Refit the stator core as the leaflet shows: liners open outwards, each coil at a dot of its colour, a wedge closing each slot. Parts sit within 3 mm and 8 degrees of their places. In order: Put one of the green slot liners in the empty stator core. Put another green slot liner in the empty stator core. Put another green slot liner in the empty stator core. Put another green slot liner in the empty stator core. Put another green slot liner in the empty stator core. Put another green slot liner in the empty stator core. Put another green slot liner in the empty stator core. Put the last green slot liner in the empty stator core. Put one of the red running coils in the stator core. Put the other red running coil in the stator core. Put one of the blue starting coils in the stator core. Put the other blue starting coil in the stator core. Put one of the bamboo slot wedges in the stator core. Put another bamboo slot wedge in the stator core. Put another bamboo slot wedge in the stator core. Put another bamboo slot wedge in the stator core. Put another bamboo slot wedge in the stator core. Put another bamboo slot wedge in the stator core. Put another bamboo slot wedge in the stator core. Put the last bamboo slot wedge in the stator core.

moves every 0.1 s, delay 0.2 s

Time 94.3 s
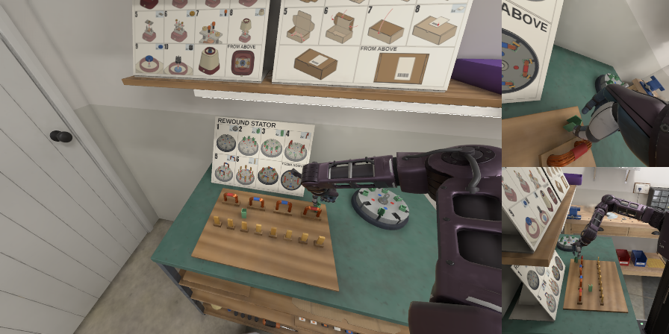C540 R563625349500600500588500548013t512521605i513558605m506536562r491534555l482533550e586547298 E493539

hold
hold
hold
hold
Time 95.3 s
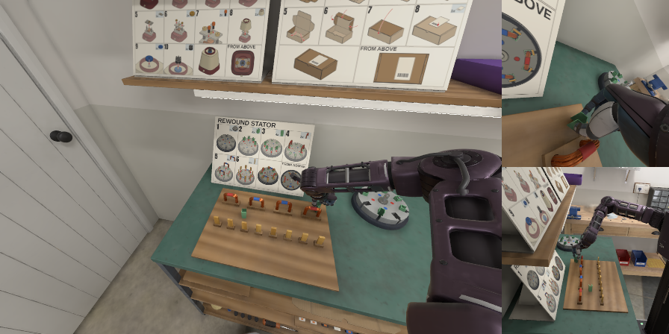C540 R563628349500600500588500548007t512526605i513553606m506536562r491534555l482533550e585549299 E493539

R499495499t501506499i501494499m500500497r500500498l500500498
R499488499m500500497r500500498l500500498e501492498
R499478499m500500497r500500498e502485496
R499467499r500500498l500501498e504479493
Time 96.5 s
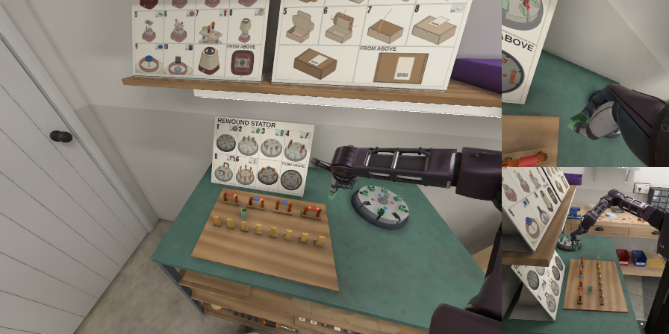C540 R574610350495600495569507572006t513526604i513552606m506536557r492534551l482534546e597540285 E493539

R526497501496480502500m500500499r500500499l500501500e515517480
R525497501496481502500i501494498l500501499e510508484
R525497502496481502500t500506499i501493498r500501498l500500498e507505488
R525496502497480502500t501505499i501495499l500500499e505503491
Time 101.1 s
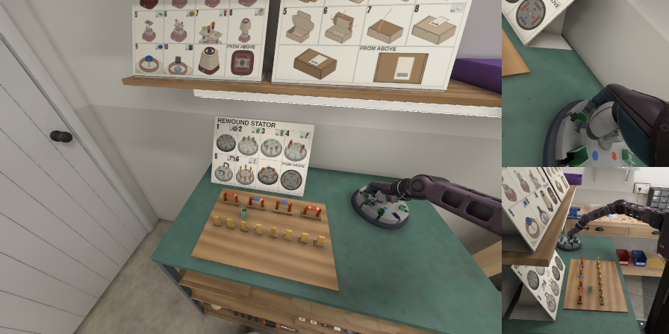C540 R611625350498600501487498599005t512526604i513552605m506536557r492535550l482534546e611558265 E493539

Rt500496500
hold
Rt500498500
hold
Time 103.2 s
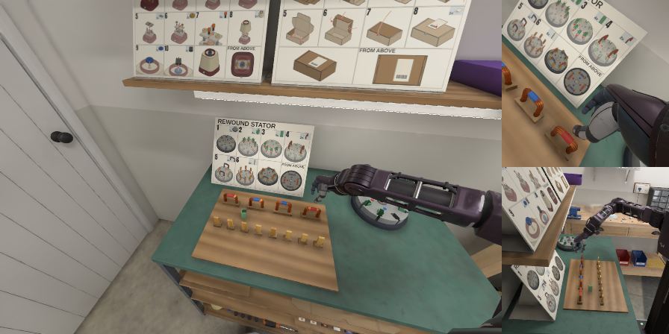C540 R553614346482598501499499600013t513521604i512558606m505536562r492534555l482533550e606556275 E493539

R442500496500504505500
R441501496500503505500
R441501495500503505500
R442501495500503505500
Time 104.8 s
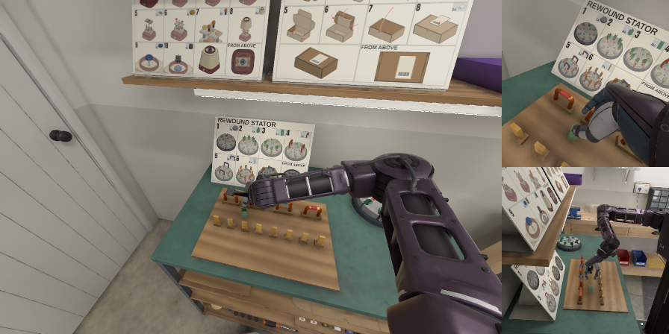C540 R493616342466594504512500599013t513521604i512558606m505536562r492534555l482533550e571557308 E493539

hold
hold
R500500499
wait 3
R499510499500499500500
R500519499500497500500
R500524499
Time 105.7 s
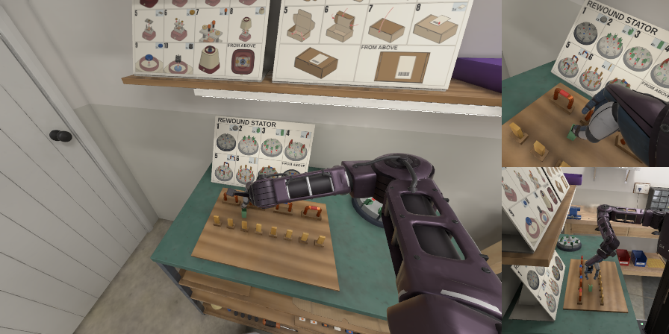C540 R493616342466594504511500599013t513521604i512558606m505536562r492534555l482533550e571557308 E493539

R500523499
R499518498
R499513498
R499506499
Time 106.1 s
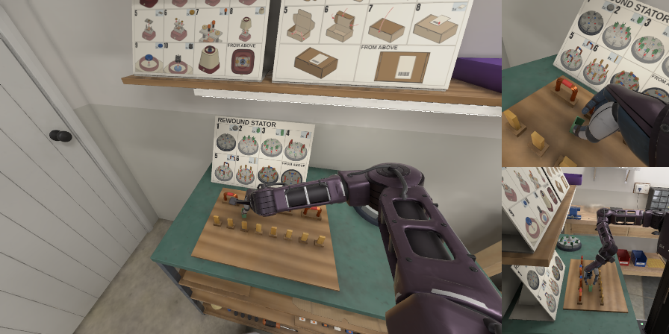C540 R494625342466594503509500600013t513521604i512558606m505536562r492534555l482533550e571563307 E493539

hold
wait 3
Rt500504500i501494500
hold
Rt500504500
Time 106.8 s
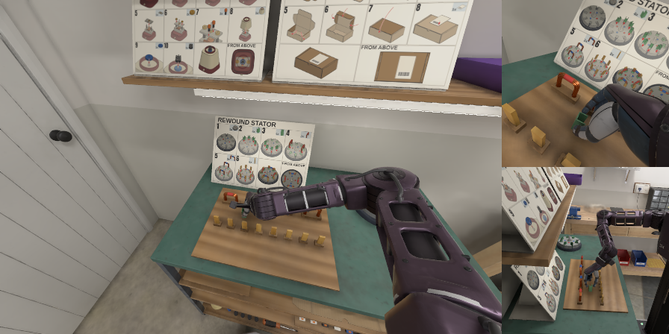C540 R494628342466594503509500600013t513522604i512558606m505536562r492534555l482533550e570565307 E493539

Rt500501500i500497499
Rt500505499i500493498m500500499r500500499l500500499
Rm500500497r500500497l500500498
R499496499t501506499
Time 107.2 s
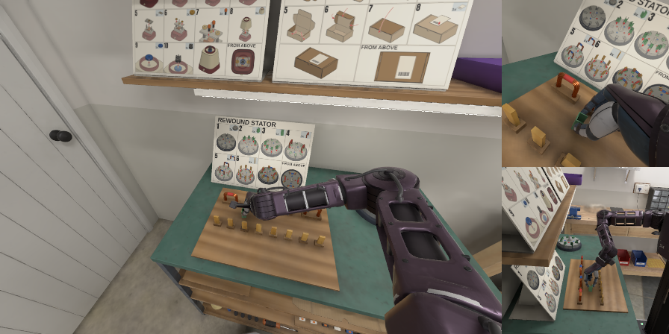C540 R494628342466594503509500600007t513525604i513552605m505536562r492534555l482533550e570565307 E493539

R499490499m500500497r500500498l501500498e500489501
R499481499m500500497r500500498l501500498e501484501
R499474499t500506498r500500498
R499469499
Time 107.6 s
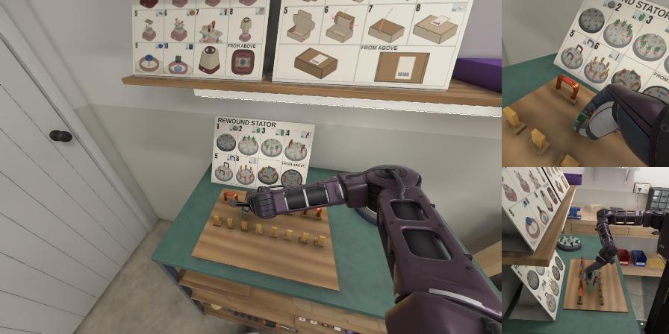C540 R494626342466594503509500600006t513525605i513551605m505536558r492534552l482533547e570564307 E493539

R499465500
R499472499
R499485499
Rm500501499r500501499l500501499
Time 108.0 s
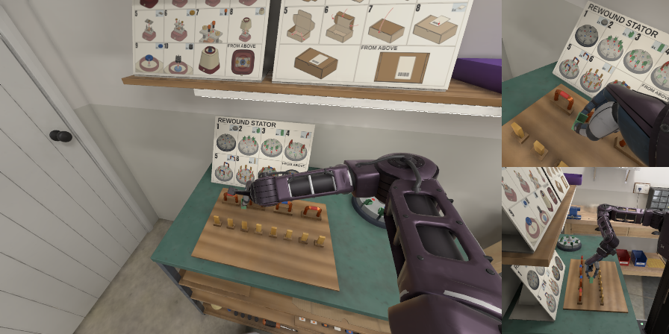C540 R494613342466594503509500600006t513526604i513551605m505536557r492534551l483533546e572557307 E493539

hold
hold
B500500496
B500500484
B500499467
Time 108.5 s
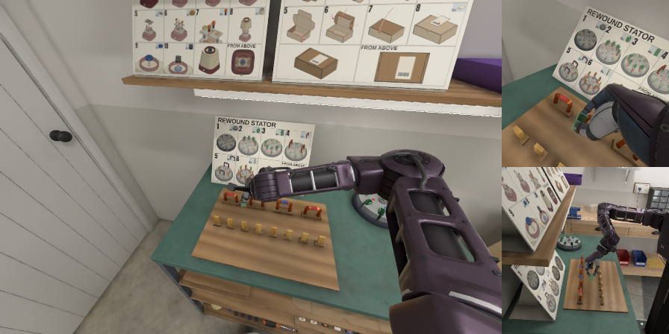C540 R494611342466594503509500600006t513526604i513551605m505537556r492535550l482534545e572555307 E493539

B500499451
B501499441
B501499436
B500499437
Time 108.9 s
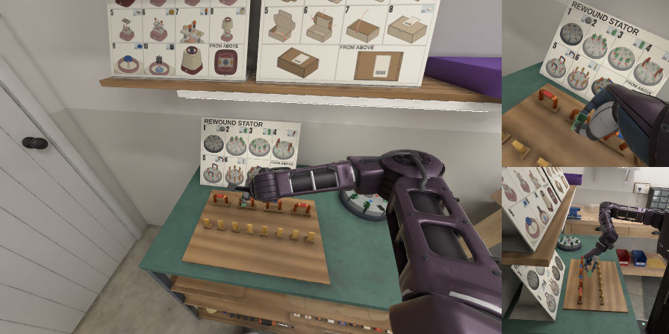C540 R494611342466594503509500600006t513526604i513551605m505537556r492535550l482534545e572555307 E493539

B500499441
B500499453
B500499467
B500500485
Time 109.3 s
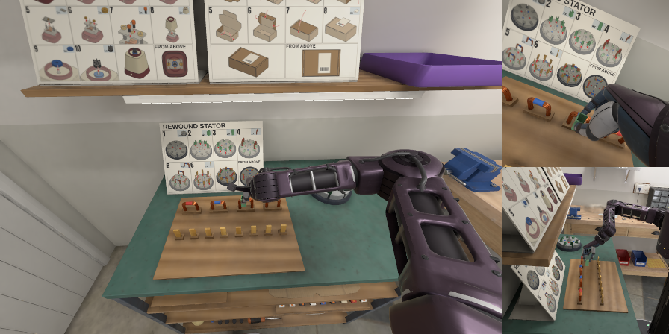C540 R494611342466594503509500600006t513526604i513551605m505537556r492535550l482534545e572555307 E493539

hold
hold
hold
hold
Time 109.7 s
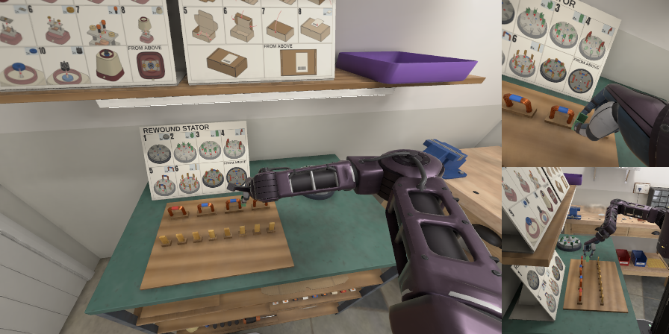C540 R493611342466594503509500600006t513526604i513551605m505537556r492535550l482534545e572555307 E493539

R512499503499504500500
R526498508498509500500
R539497513497513500500
R547497515496516501500e526494484
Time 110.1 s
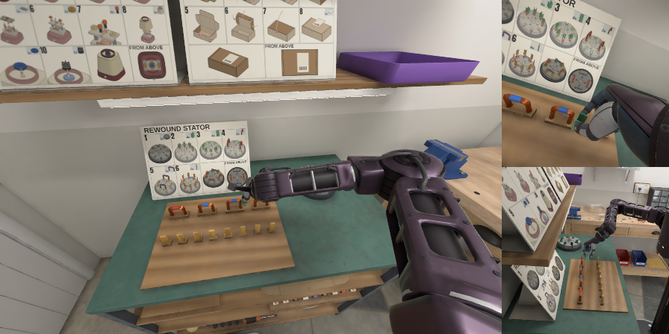C540 R495611343466594503511501599006t513526604i513551605m505537556r492535550l482534545e573555306 E493539

R551497516495517501500e527495482
R551497517495517501500e525498482
R551497517496517501500e524499481
R551496517496517501500e520497483
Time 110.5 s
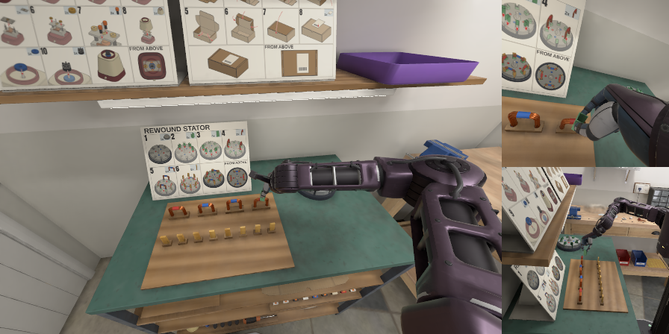C540 R513610349465594505531507595006t513526604i513551605m505537556r492535550l482534545e583554300 E493539

R551496517496518502500e519498483
R551496517496518502500e516498485
R551498516496517502500e513501487
R551497516496517502500e511500488
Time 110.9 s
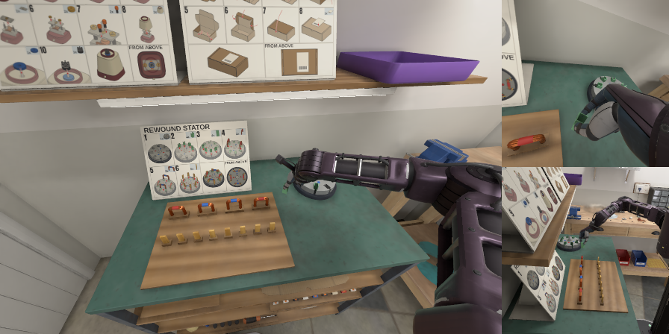C540 R535609356464593507553513584006t513526604i513551605m505537556r492535550l482534545e592553293 E493539

R551497517497517503500e508499491
R551496517497518503500
R551497517497518503500
R549500516498517503500
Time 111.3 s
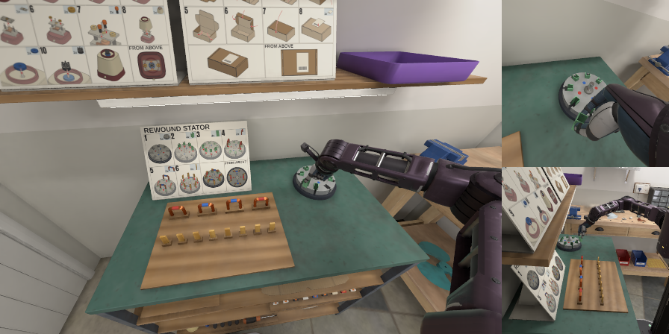C540 R556607364463592511570520568006t513526604i513551605m505537556r492535550l482534545e596552288 E493539

R543509514499515503500
R534517511499512502500
R519521506499507501500
R506519502
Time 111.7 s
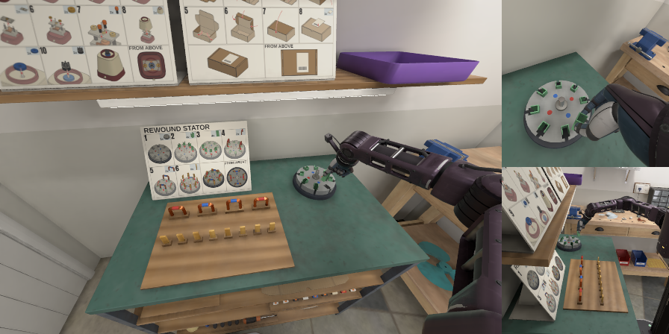C540 R576608370461591517583527549006t513526604i513551605m505537556r492535550l482534545e597554288 E493539

R500512499
hold
hold
hold
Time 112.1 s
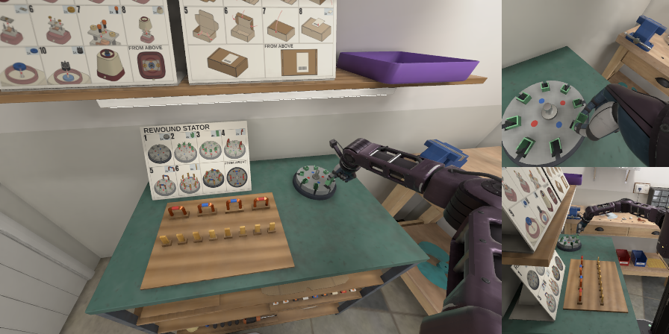C540 R581616372461590518586528543006t513526604i513551605m505537556r492535550l482534545e596557289 E493539

hold
R499504500501500500500
R500508500
R500509500t499506499
R500506499
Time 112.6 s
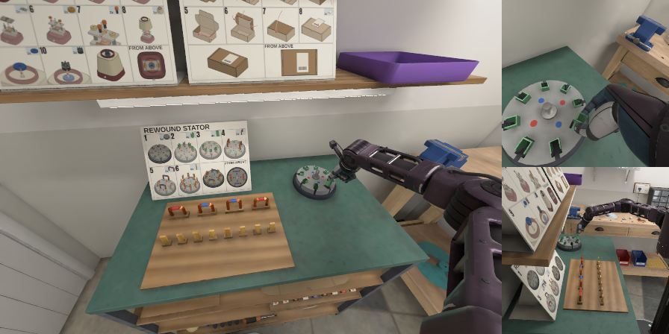C540 R581617372461590519586528543006t513526604i513551605m505537556r492535550l482534545e596557289 E493539

R502503500
R503500501501501500500
R501499500503501496500
R498500498504500492500e501496499
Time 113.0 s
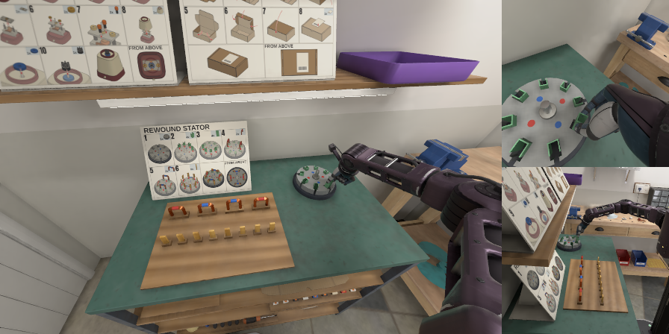C540 R582620373461590519586528544006t511526604i513551605m505537556r492535550l482534545e596559289 E493539

R495501497505500490500
R494502497505500490500
R495505497505500491500
R495506497505500491500
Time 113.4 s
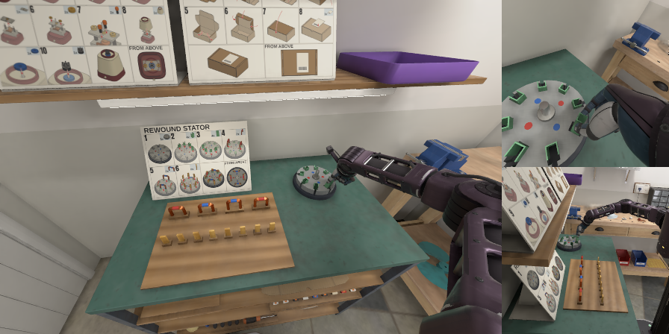C540 R582620373469592524588518544006t512526604i513551605m505537556r492535550l482534545e596558289 E493539

R495508498504500492500
R495509499503500493500
R496508500502500496500
R498506500
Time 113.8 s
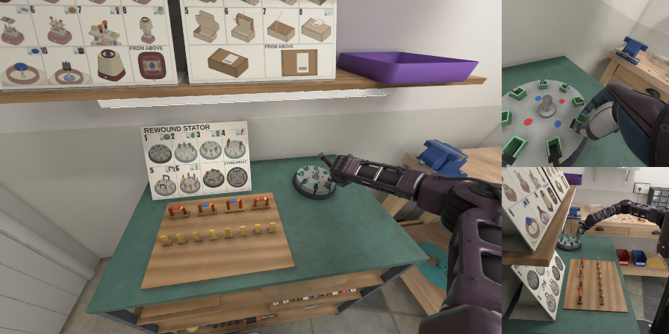C540 R580622372481594530589504545006t512525605i513551605m505537556r492535550l482534545e595559290 E493539

hold
hold
hold
Rt501505499i501496499
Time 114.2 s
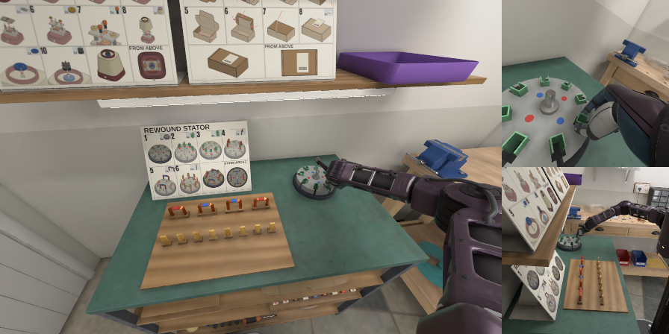C540 R580625372484594531589500545006t511525604i513551605m505537556r492535550l482534545e594560291 E493539

Rt500502500i500499500
Rt500499500i500501500
Rt500497500i500503500
Rt500495500i500505500
hold
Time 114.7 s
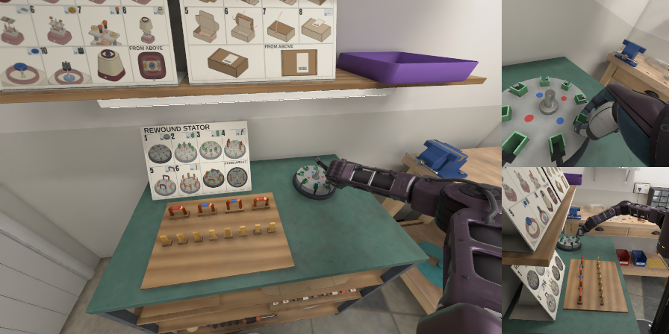C540 R580625372484594531589500545007t512525605i513552605m505537556r492535550l482534545e594560291 E493539

hold
R498500499t499496500
R498499499
R499493499t499496500
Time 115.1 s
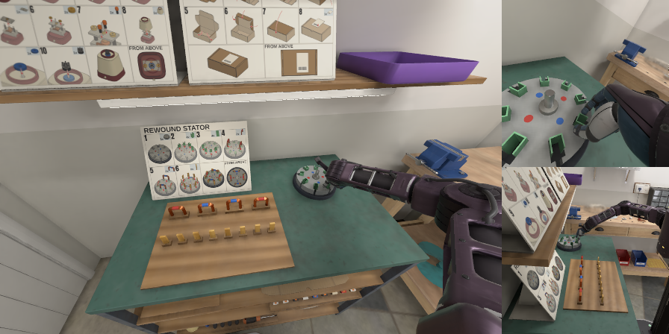C540 R580625372484594531589500545012t512522604i513556605m505537556r492535550l482534545e594560291 E493539

R498484499500499500500
R493474498500497500500t500501500m500500502r500500502l500500501
R486468496500494499500t501502500r500498503
R476474493499488499500i500501500
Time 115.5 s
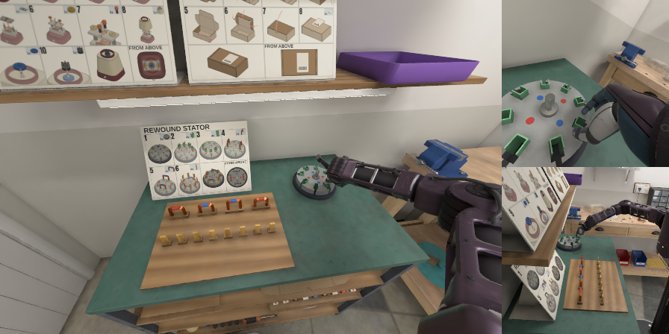C540 R579621372483594531589501546016t511519604i513557605m505537556r492535550l482534545e595559290 E493539

R467485490498483498500m500500502r500499502l500500501
R462493489498481498500r500500502l500500501
R461497489498481498500m500500502l500500501
R461499489497481498500m500500502l500500501
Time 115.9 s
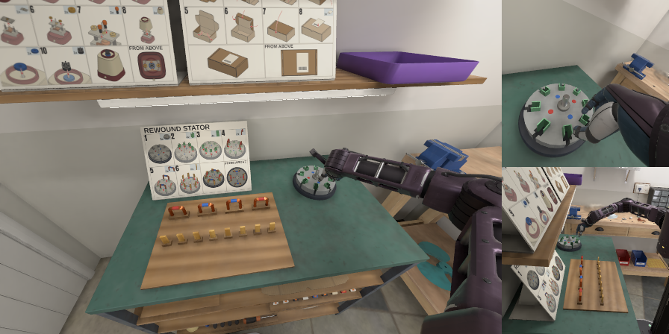C540 R569612369480595526579500561014t512520604i513558606m505537558r492533553l482534546e597556288 E493539

R460500489497480498500m500500502r500501501l500500501
R460500489498480498500m500500502l500499503
R461501489499480498500
R461500489499480498500m500500501
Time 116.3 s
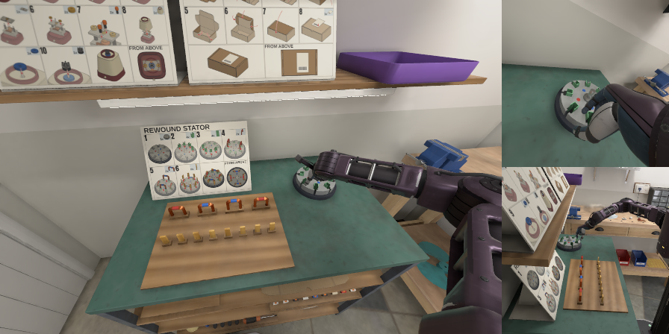C540 R553612365478596517560500580014t512521604i513558606m505537560r492534555l482534548e595556290 E493539

R461500488498481498500m500500501
R460500488498481498500
R461500489499481497500
R461500489500480497500
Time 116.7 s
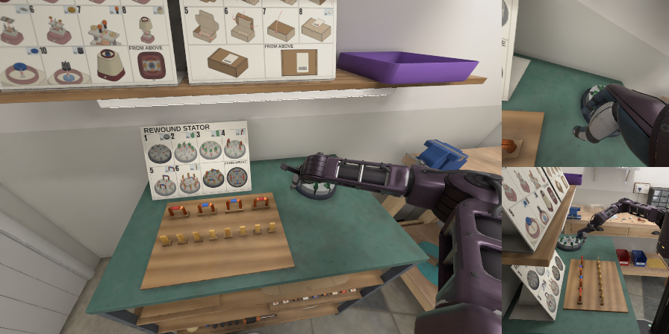C540 R537613360477597509535500594014t512521604i513558606m505537562r492534555l482533550e592556293 E493539

R461500488500480498500
R460500488499481498500
R462500489500482497500
R468500491500484497500
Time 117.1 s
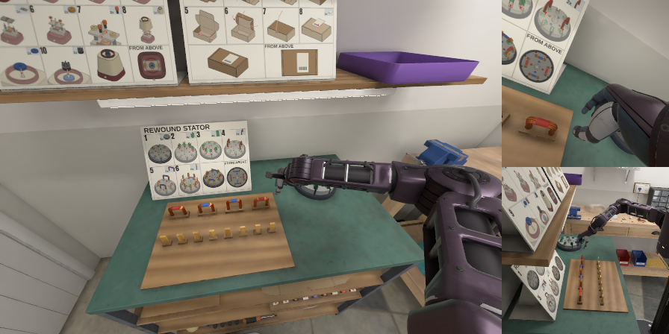C540 R521613355480598502508500600014t512521604i513558606m505537562r492534555l482533550e587556297 E493539

R475500492500488498500
R486500495500494500500
hold
R499499499500499500500
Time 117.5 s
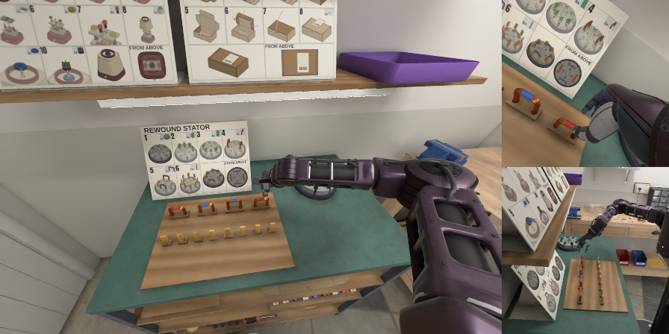C540 R510613352483599498488500599014t512521604i513558606m505537562r492534555l482533550e581556302 E493539

hold
hold
hold
R500508500
R500517500
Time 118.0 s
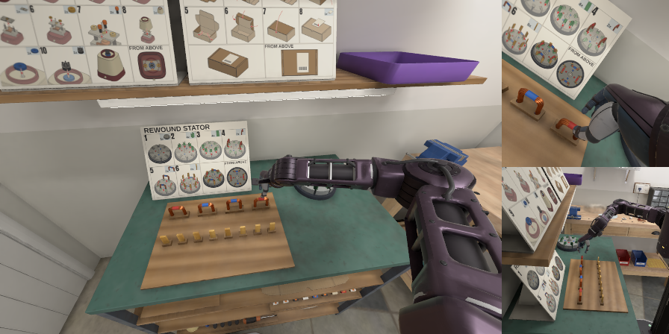C540 R509613352483599498487500599014t512521604i513558606m505537562r492534555l482533550e581556302 E493539

R500520500
R499518500
R499515499
R499511499
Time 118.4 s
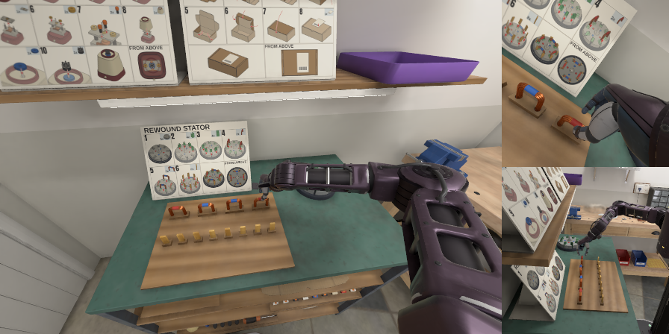C540 R510618352483599498487500599014t512521604i513558606m505537562r492534555l482533550e580559302 E493539

R499506499
hold
hold
hold
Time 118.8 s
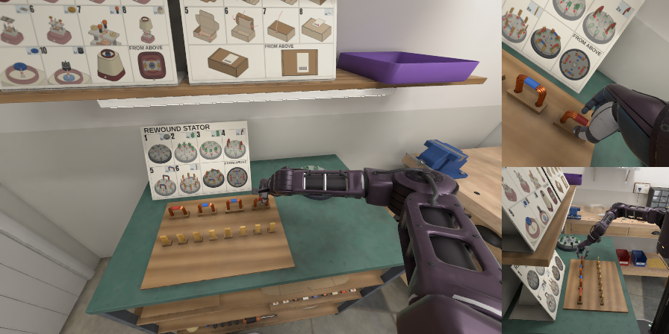C540 R510623352483599498487500599014t512521604i513558606m505537562r492534555l482533550e580562302 E493539

hold
Rt500510500i499495500
hold
Rt500504500i500494500
Rt500503500i501494500
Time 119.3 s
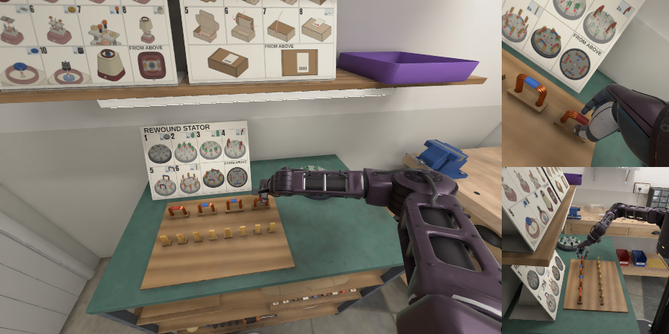C540 R510624352483599498487500599009t512525605i513556606m505537562r492534555l482533550e580562302 E493539

Rt501504499i501494499l500500499
Rt500502500i500497500l501500500
Rt501504499i501495499
Rt501508497i502490496m500500497r499500498l500500498
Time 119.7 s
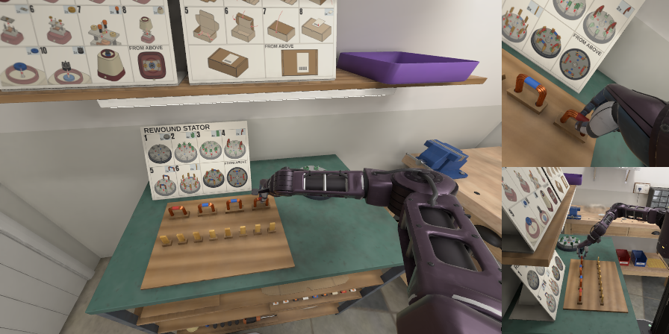C540 R510624352483599498487500599002t512529605i513550606m505537562r492534555l482533550e580562302 E493539

R499495499l500500498
R499488499i501492498r500500497l500500498
R499478499t501510498i501492498m500500497l501500498
R499469499i501491497r500500498e503482499
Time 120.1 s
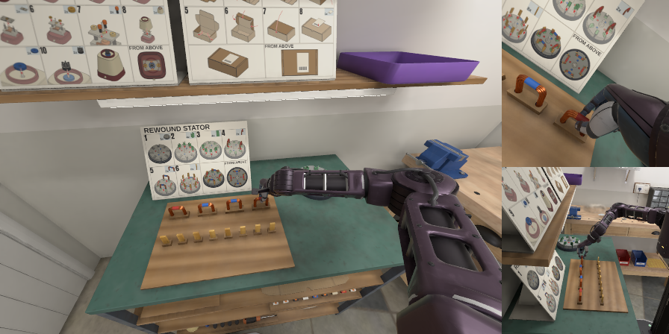C540 R509622352483599498487500599001t513529604i514548605m505537559r491534553l482533548e580562302 E493539

R505465501500504500500m500500497r500500498l501500498
R515468505500510500500t501508497i501492497r500500498l500500498
R524476510500515500500t501506498i501494498m500500498r500500498
R529485512501517500500t500504499i500495499m500500499r500501499l500501499
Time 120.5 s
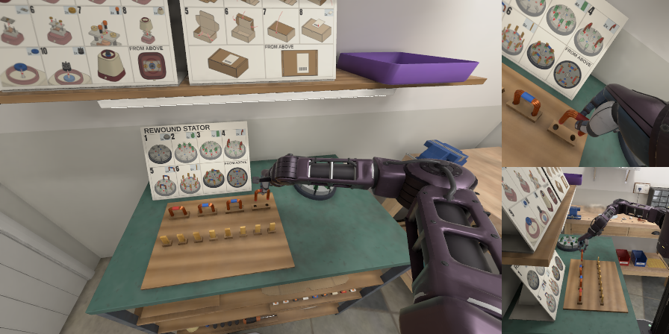C540 R511611353483598498491500600001t513529605i514549605m505537556r492534551l483533546e581556302 E493539

R531493513501519500500t501506498i501494498l500501500e509495493
R530497513500519500500t501507498i501493498l500501500
R530497513500519499500t501506498i501494498m500500501
R530497513501519499500
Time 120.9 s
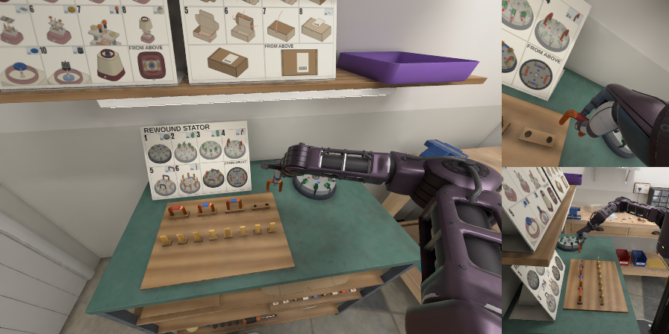C540 R523605358482598503515499599001t513529605i513549606m505537555r492534549l482534545e585552299 E493539

R530498513501519499500
R531498513501520500500t501507498i501493498e501497499
R530498512501519500500t501508498i501492498m500500499e499490500
R530497512501519499500t501509497i501491497r499501499e497485501
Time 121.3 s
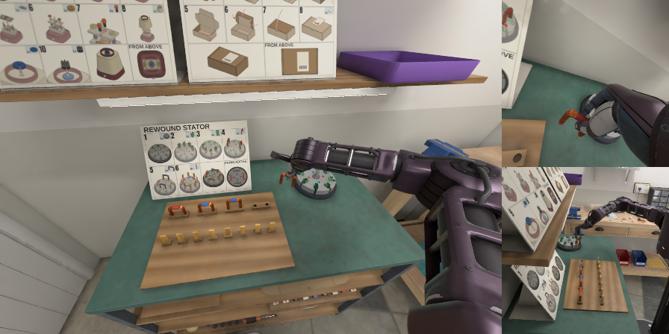C540 R536604364484598508541499591001t513529604i513549606m505537556r492535550l482534545e587552298 E493539

R530497512500519499500t501508498m500500498l500501499e495483502
R530497513500519499500t501506498i501493498m500500499e494486503
R530497513500519499500i501495498e494491503
R531497513501520499500t501505499m500500501r500500501l500499501e493493504
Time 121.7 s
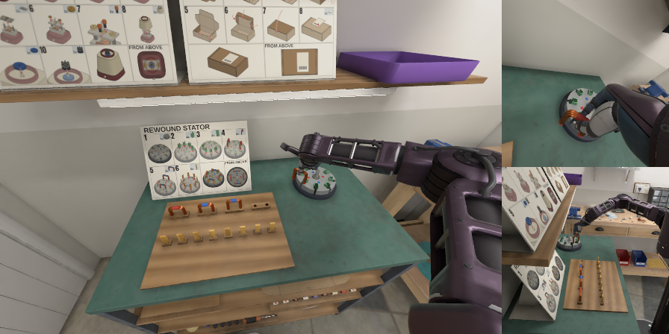C540 R549604370487598512564499576001t513529604i513548606m505537555r491535549l482535544e586548298 E493539

R530496513501519499500m500500502e491495506
R530497513501519499500t501508498i501492498e491498506
R530497513500519499500t500510497i501491497m500500499r500500499e490500506
R530497513500519499500t501510497l500501499
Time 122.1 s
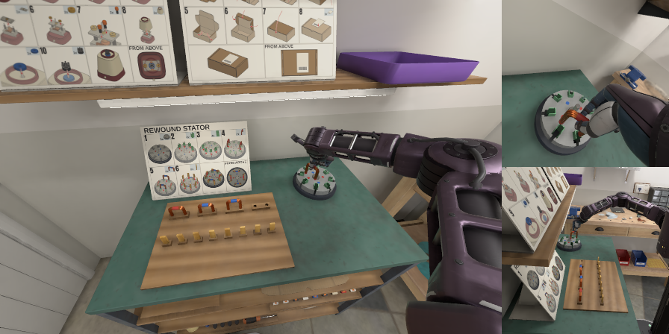C540 R562603376492598516583498556002t513529605i513549605m505537556r491535550l482534545e583544299 E493539

R530497513500520499500t500508498i501492498
R530498512501519499500t501507498i501494498
R529500512501519499500t501506498l501500500
R528505512501518499500t501504499i501495499m500500501r500500501l501499501
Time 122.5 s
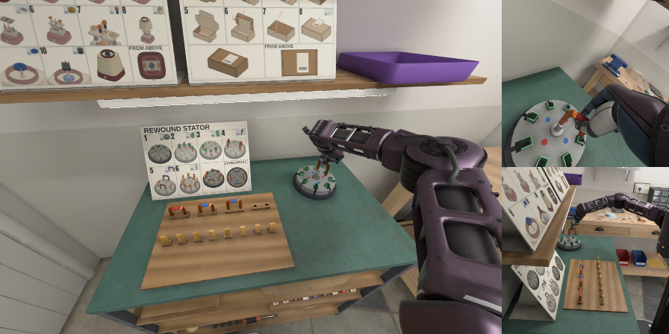C540 R575602382497599517595497531001t512529605i513549606m506537555r491535549l481535544e578546303 E493539

R522510510500514499500i501496499m500500502r500500502l501499502
R513515505500508499500m500500503r500499502
R504513502t500503499i500496499r500499502l500500502
R500507499501501499500i500497499m500500502
